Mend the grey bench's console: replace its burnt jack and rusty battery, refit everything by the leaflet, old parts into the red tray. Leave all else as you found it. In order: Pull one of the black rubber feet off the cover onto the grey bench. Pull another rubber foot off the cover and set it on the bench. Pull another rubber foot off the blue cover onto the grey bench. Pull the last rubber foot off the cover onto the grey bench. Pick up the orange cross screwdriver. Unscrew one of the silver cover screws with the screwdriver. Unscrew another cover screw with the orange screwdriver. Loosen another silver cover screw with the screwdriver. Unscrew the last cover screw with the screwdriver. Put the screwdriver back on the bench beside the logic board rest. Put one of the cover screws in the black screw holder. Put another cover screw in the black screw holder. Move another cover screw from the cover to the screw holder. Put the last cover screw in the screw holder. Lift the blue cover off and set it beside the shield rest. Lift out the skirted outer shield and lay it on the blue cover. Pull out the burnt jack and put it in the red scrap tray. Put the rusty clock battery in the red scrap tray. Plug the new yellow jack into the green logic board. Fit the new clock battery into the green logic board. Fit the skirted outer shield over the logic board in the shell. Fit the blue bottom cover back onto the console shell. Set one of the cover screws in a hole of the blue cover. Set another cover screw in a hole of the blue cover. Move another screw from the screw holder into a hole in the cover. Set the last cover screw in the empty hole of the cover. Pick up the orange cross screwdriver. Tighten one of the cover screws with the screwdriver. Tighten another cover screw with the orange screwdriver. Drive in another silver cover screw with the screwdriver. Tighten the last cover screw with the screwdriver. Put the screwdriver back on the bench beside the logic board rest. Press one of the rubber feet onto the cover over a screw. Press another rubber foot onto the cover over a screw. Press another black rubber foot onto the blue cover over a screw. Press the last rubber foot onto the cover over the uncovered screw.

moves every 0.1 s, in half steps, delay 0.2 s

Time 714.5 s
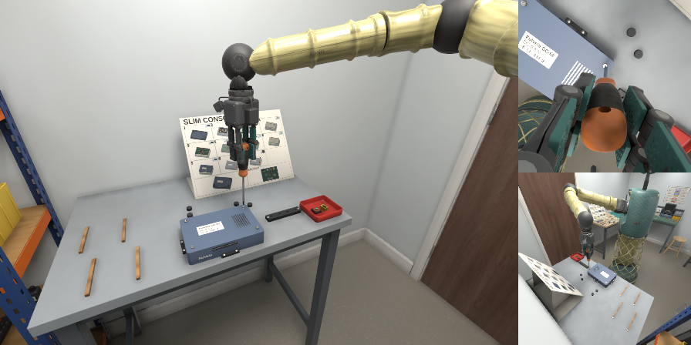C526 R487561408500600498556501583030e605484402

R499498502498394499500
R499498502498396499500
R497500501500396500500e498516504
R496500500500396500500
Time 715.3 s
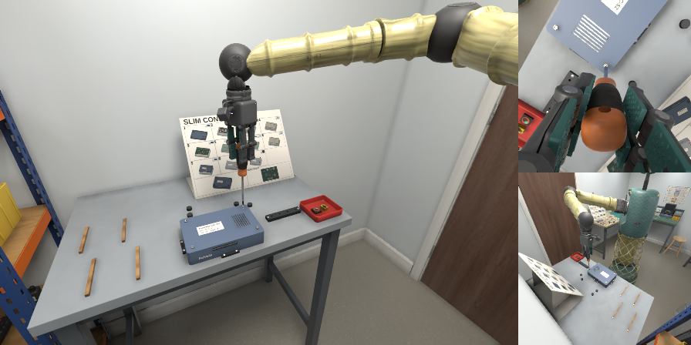C526 R486561409502600501417501556030e604488403

R496498498500394500500
R497500496500394500500e501514503
R497500496500396500500
R497504496500396500500
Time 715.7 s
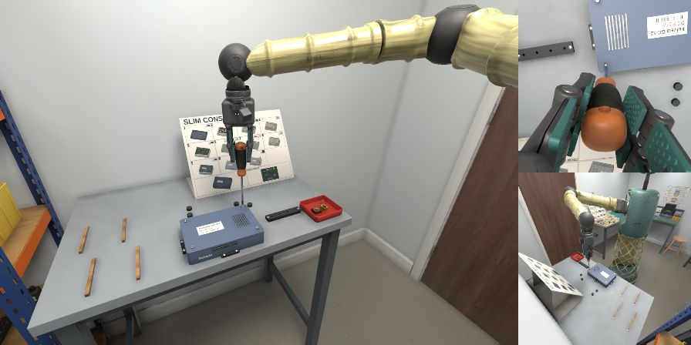C526 R485561409501600502402501481030e604490403

R498510495500396500500
R500514496501406498500
R500508500500474500500e499510502
R501508503500554500500e497504501
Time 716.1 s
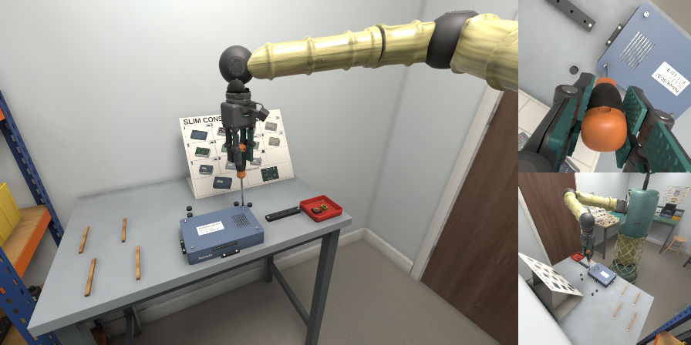C526 R485562408500600502441502419030e604491403

R501508503500596500500e500500500
R501508503500604500500
R502508501500606500500
R504508502502608501500
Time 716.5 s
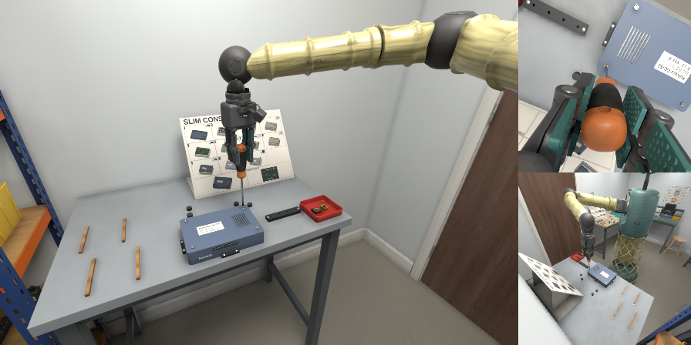C526 R485562409501600502408501461030e604491403

R504508502502608501500
R504508502500608500500e500498500
R503508499500606500500
R503508499502606501500
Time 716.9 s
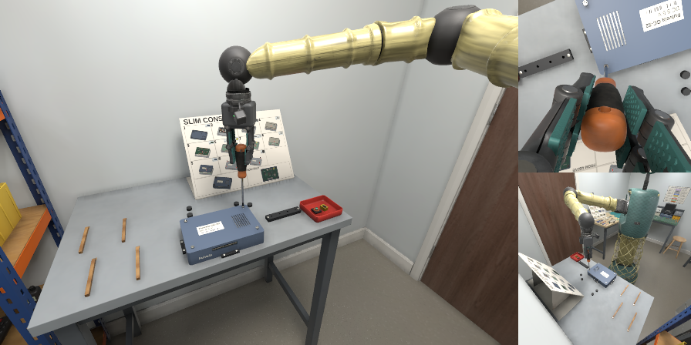C526 R486562409502600501407501538030e604489403

R504508497502606501500
R503508499502608501500e503498499
R501508498500608500500e503500499
R501508498500606500500
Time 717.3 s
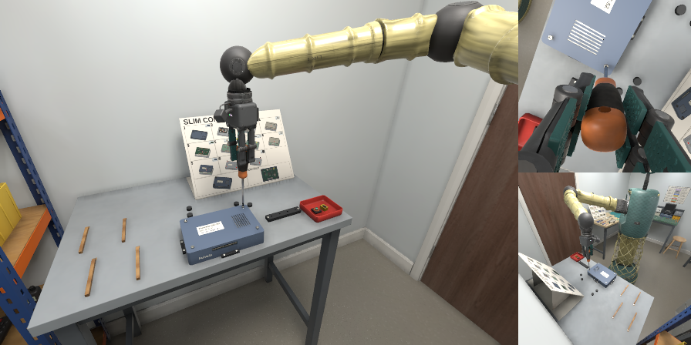C526 R487562408502600499460501592030e604488403

R502508496502606501500
R500508496503608499500
R499508497503608499500
R499508497500606500500e500498500
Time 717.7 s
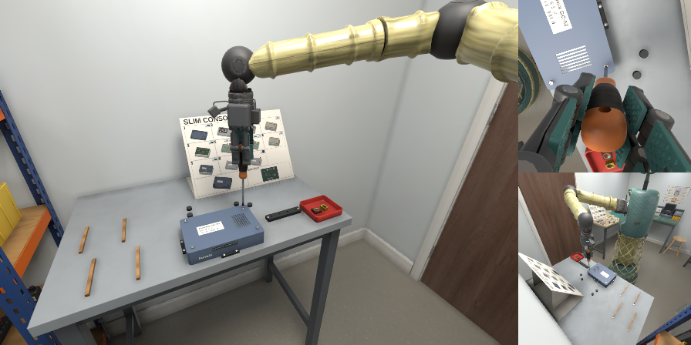C526 R487562408500600498536502593030e605486402

R499508497502606501500
R499508497502608501500
R496508498501608498500
R496508498501608498500
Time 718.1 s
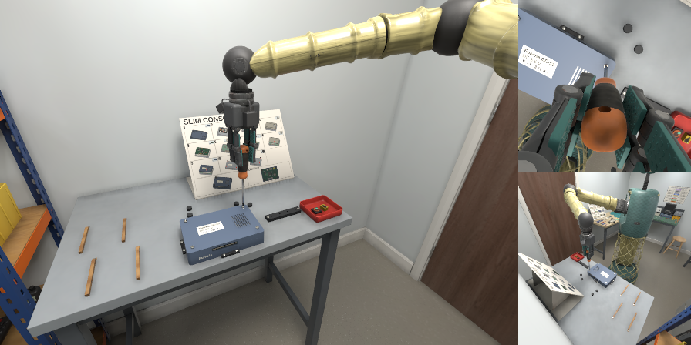C526 R487562407499600498591502541030e605484402

R496508498501606498500e496492498
R498508499502606501500
R497508501500608500500
R496508503500608500500
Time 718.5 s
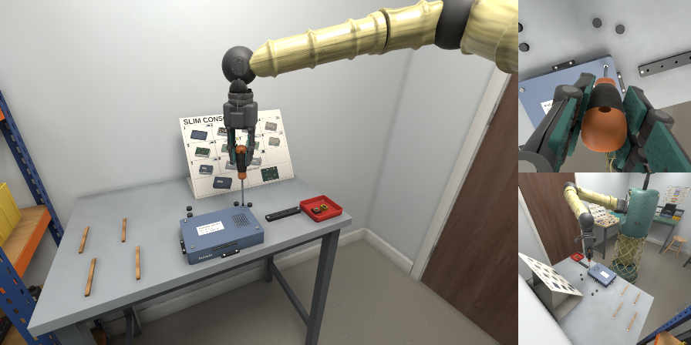C526 R486562407498600499594502466030e604481401

R497508501501584498500
R500508500501542498500
hold
hold
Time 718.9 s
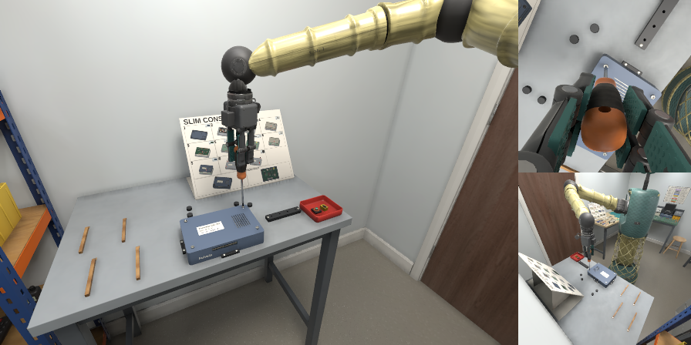C526 R485562407498600500561502421030e603478400

R502498501500482500500
R502490501500456500500
R503488499500428500500e503514504
R501492498501408498500e504518505
